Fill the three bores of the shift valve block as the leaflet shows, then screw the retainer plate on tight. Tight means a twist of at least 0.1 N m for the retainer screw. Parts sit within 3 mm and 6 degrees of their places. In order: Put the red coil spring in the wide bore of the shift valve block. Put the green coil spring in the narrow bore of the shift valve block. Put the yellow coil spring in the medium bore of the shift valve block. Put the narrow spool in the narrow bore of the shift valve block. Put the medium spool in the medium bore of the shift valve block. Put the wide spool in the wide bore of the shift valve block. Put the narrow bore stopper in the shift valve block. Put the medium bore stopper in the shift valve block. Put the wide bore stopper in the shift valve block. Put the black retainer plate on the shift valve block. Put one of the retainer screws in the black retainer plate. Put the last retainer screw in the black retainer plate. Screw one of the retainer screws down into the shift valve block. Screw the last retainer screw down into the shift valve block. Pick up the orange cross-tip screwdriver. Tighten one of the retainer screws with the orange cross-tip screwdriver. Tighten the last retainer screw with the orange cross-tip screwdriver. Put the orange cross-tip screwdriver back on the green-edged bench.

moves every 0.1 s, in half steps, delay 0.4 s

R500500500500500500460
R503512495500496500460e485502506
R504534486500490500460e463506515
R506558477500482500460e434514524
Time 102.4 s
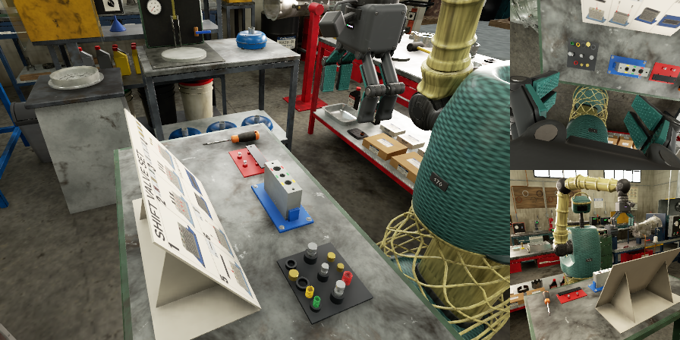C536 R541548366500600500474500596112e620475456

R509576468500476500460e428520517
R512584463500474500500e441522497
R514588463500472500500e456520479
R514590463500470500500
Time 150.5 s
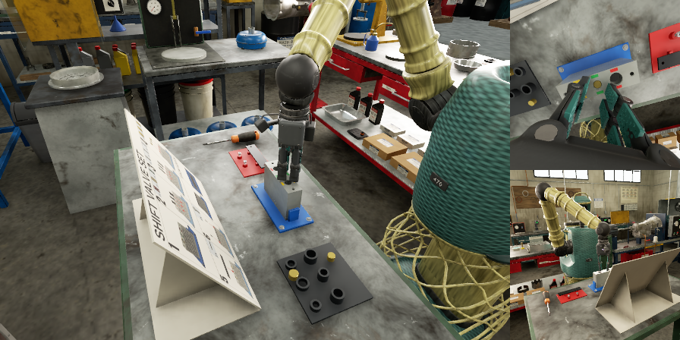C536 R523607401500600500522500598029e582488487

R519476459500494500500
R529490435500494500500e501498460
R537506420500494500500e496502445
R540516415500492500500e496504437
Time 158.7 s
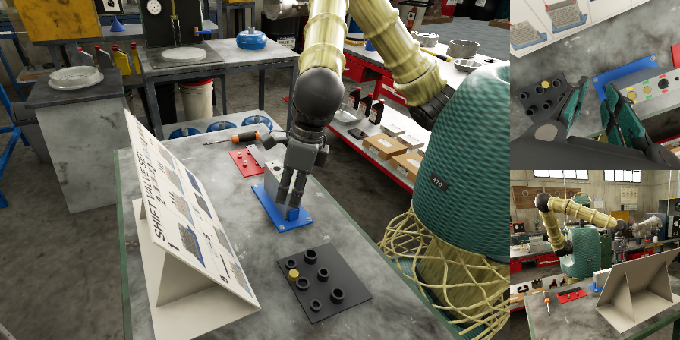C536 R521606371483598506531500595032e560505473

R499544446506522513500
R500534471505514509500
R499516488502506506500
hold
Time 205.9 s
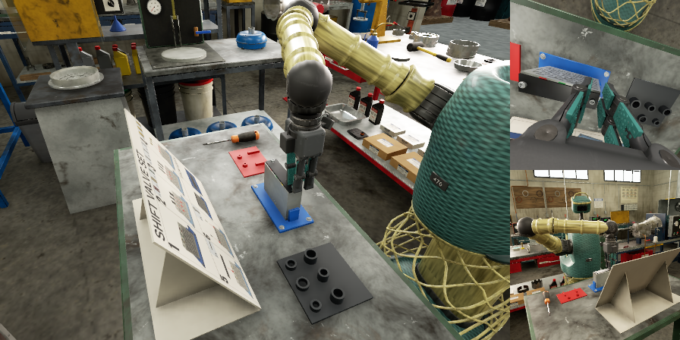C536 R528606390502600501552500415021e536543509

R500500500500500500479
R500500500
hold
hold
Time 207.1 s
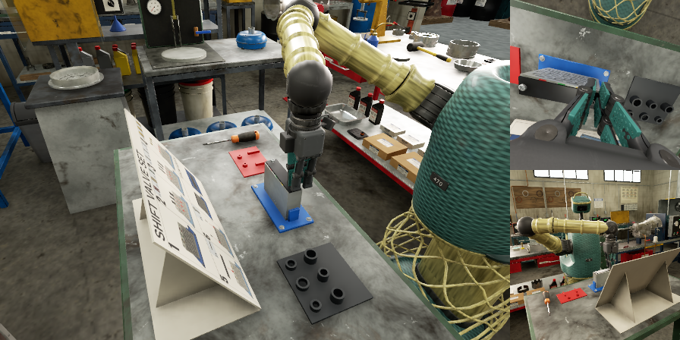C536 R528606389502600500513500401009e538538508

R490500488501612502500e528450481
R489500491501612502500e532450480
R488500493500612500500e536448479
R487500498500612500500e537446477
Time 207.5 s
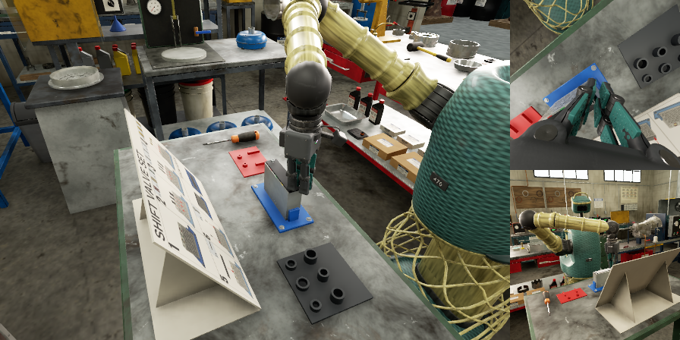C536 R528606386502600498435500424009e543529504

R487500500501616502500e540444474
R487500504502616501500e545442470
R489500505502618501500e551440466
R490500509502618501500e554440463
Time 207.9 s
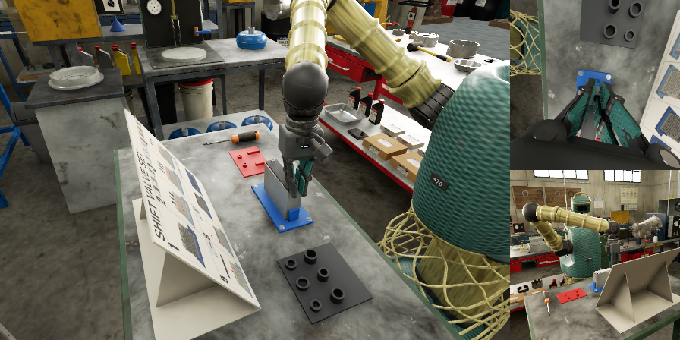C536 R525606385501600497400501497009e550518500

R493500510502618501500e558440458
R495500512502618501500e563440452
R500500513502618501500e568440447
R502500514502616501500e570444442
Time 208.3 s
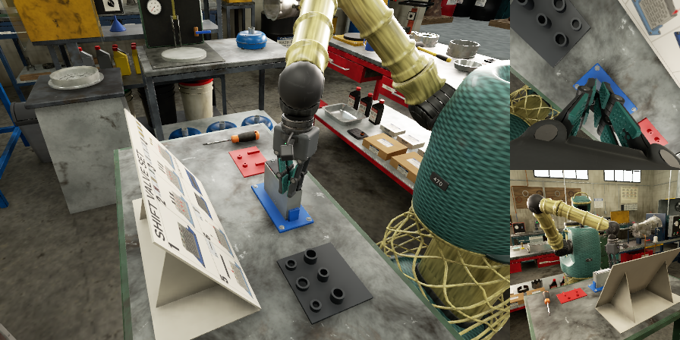C536 R522606386499600497435501576009e560506494

R506500513502616499500e573448437
R508500512502618499500e575452430
R511500509502618499500e577456423
R512500507502616501500e578462417
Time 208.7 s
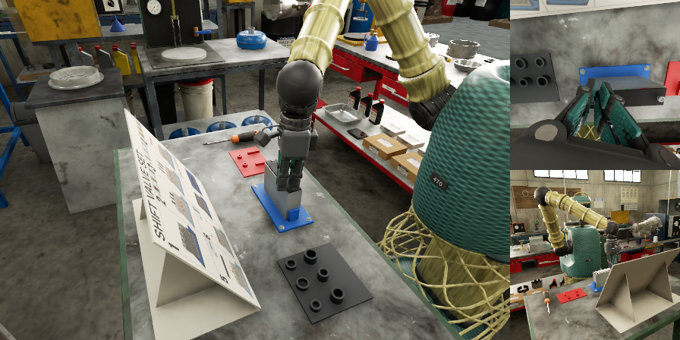C536 R521607389497600499517501599009e574493483

R514500504502616499500e579468412
R515500502502618499500e578476410
R516500499502618499500e577486407
R515500495502618499500e574492403
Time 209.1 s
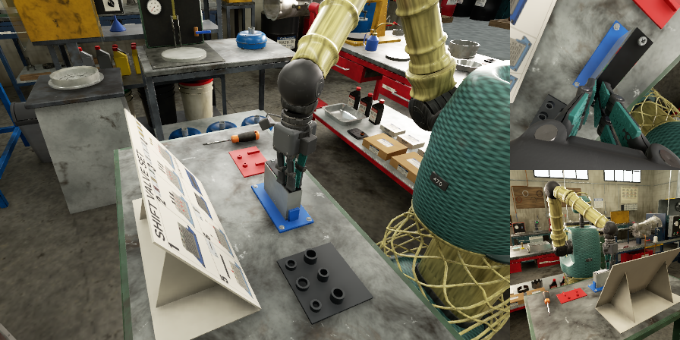C536 R523607391498600501587501549009e590484468

R514500492502616499500e571500402
R510500491502598499500e559506416
R505500494502554499500
R501500498
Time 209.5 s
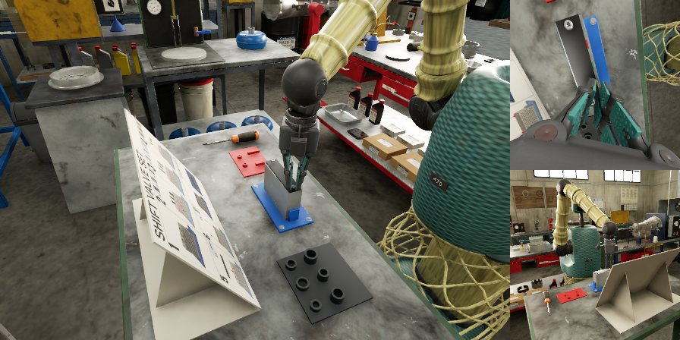C536 R526607392501600501593500463009e606480449

hold
hold
R500500500500500500514
R499500498500500500511
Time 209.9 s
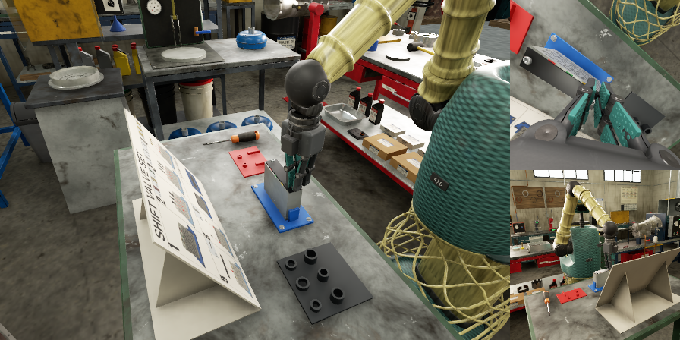C536 R528607391502600502567500426009e614481438

hold
hold
R499500502500480500500
R495498506500436500500
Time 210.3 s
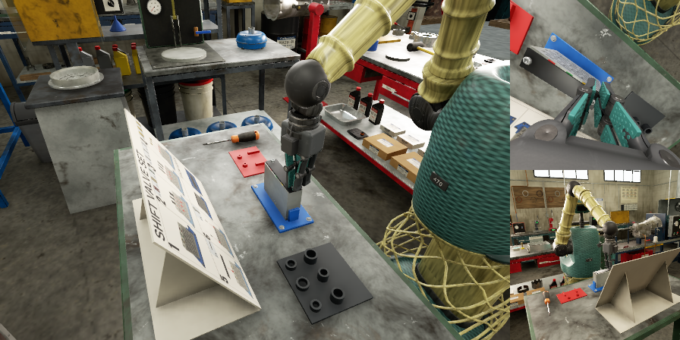C536 R528607391502600502567500426022e614481438

R490498507500398500500e439494584
R487498506499384498500e424500597
R486500502499382498500e424510595
R487500498500382500500e424518589
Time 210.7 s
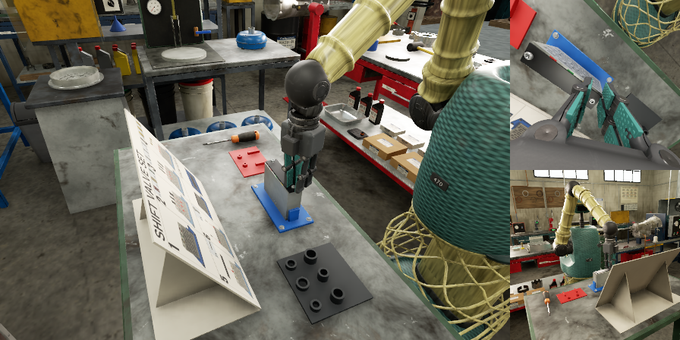C536 R527607391501600502581500442021e611481442

R486498496500382500500e425524585
R488500495500382500500e424530581
R491502490500382500500e423538577
R492500488500382500500e425542570
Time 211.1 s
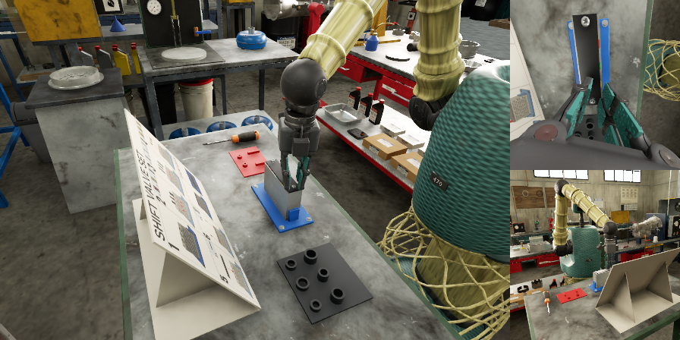C536 R524606391499600503597500526021e595483462

R494500485499382498500e427548565
R498500486499382498500e428552561
R500502485499382498500e431556556
R504500486500382500500e435556548
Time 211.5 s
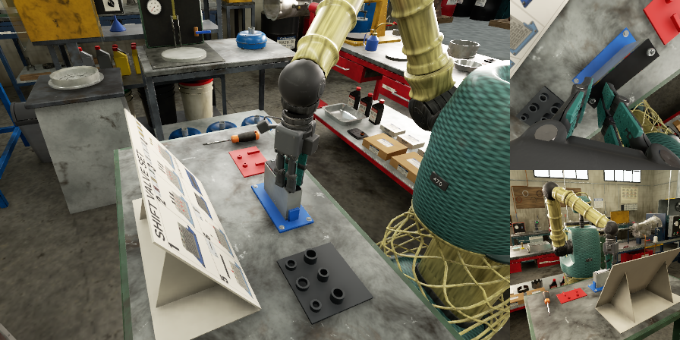C536 R522606390497600502541500591021e579490479

R509502487500380500500e440558545
R511500488499382498500e445560539
R512502490499382498500e447560534
R513500494499384498500e453558531
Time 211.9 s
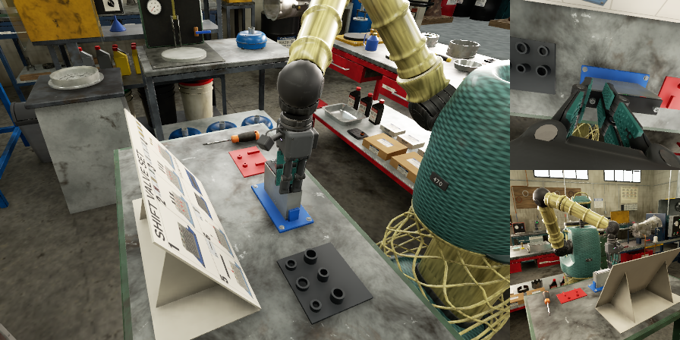C536 R522606387497600499455500589021e564502491

R514500498500386500500e456556528
R515500500500388500500e460554526
R515502502499388498500e463552521
R512502505499388498500e466552520
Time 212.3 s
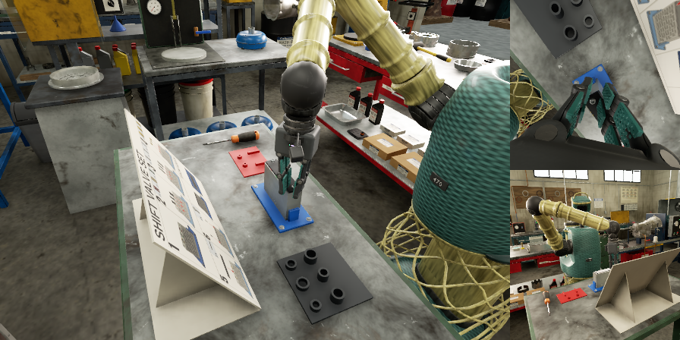C536 R524606385499600498402500521021e553514498

R510500507500388500500e470552519
R509500510500388500500e472550517
R509500510499390498500e473548516
R505502511501392498500e477544513
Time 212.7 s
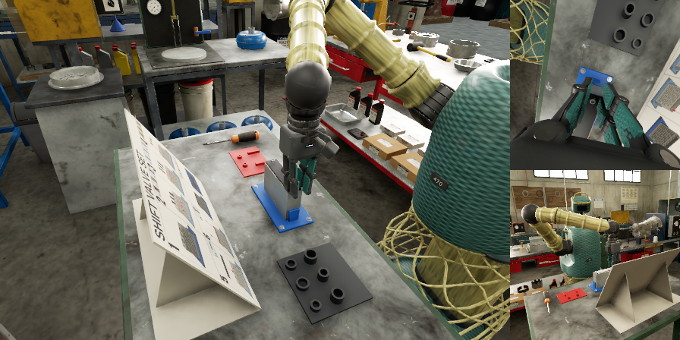C536 R527606385501600498419500441021e545526503

R501502512502394499500e479544513
R499502511500392500500e479542513
R497502511499392498500e481542512
R495500510500412500500e486532508
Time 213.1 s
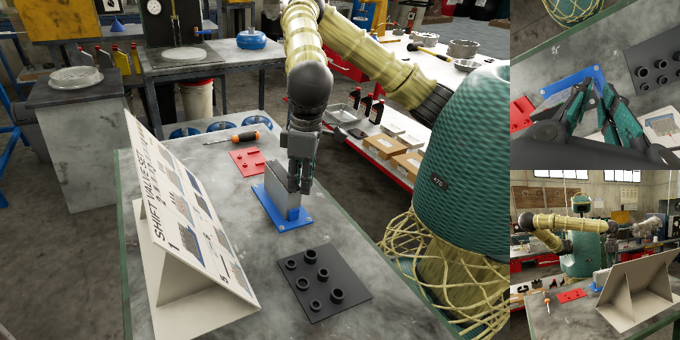C536 R528606388503600500488500401021e539536507

R497500505500456500500
hold
hold
R500500500502500499500
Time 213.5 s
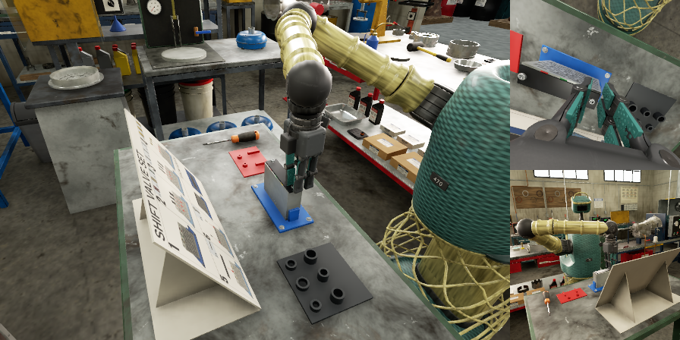C536 R528606390502600501559500420021e535544510

hold
R502500499500500500500
R502500499500500500479
hold
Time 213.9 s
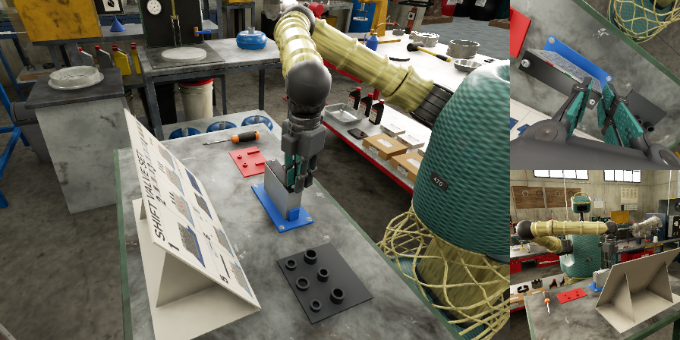C536 R528606391502600502564500423021e535545509

hold
hold
hold
hold
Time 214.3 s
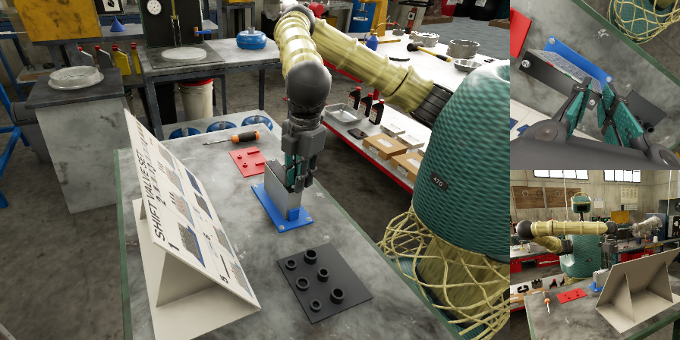C536 R528607391502600502564500423010e535545509

R501500496500520500500
R504500491500562500500e509478495
R502500487500596500500e515468494
R502500485499606502500e518462491
R500500485501608502500e520460490
R496500487500608500500e521456487
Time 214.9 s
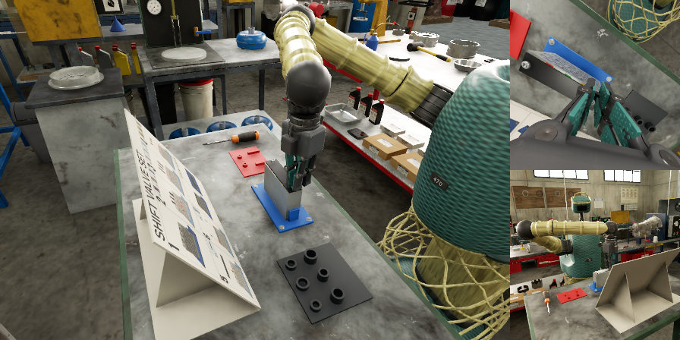C536 R528607390503600502554500416009e536543509

R494500487500608500500e525454486
R492500488501610502500e527452484
R489500491501612502500e528450483
R488500493501612502500e532448482
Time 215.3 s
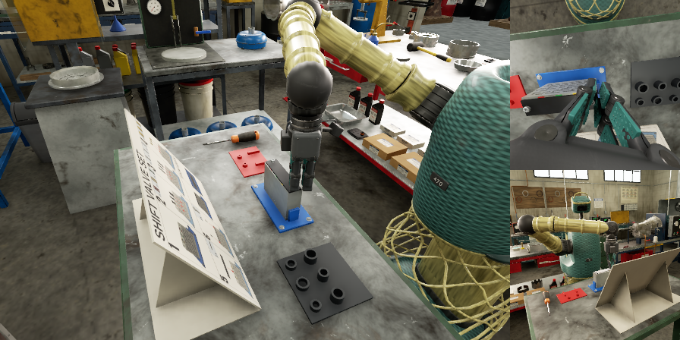C536 R529607388503600499479500402009e540534506

R486500496501612502500e536448479
R487500498501614502500e537446479
R486500502502614501500e540444474
R487500504502614501500e546442472
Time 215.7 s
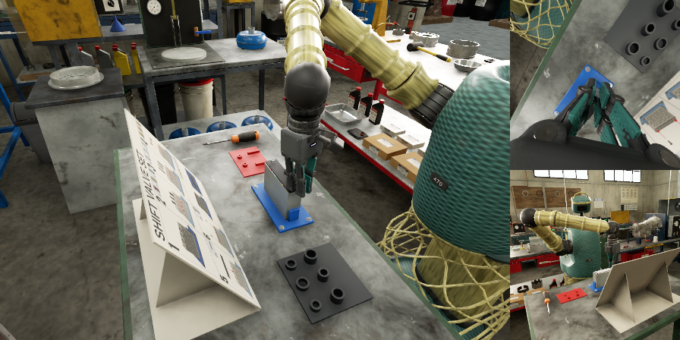C536 R527607385502600497414500449009e546524503

R488500508502616501500e551440468
R491498511501616502500e554438465
R493498512502618501500e559436460
R496498514502618499500e563438452
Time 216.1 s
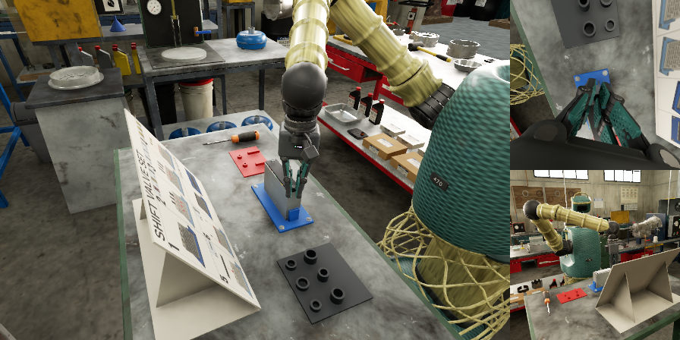C536 R524607385500600496405501531009e554513498

R500498515502618499500e566440447
R504498513502618499500e569442442
R506498513502618499500e573446435
R510498512502618499500e575450430
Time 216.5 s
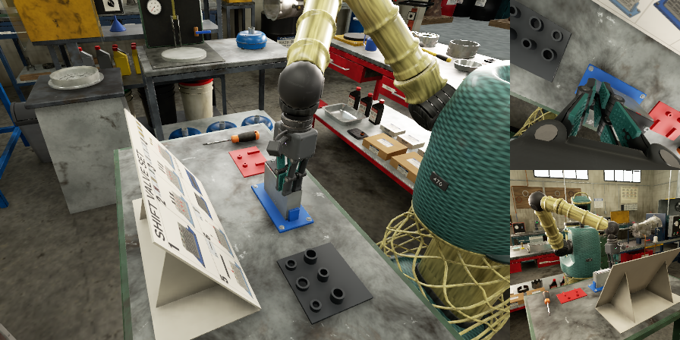C536 R521607387497600498464501593009e566500490

R511498509502618499500e578456425
R514498506502618499500e578462419
R516498504502618499500e577468415
R516498499502618499500e576474411
